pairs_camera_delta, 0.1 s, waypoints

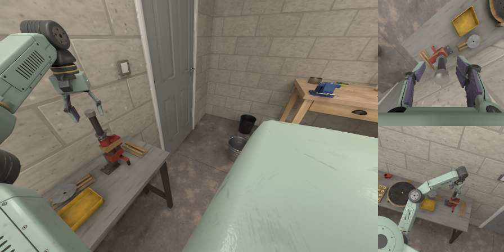R -388 -47 488, 0 82 58, -88 27 -38, 70. Base. Camera 614, 0 -82 -58

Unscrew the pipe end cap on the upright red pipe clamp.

position x=-2 y=-2 z=+2 rotation rx=+0.1 ry=-0.1 rz=+0.1 | base forward=+0 left=+0 turn_left=+0.0
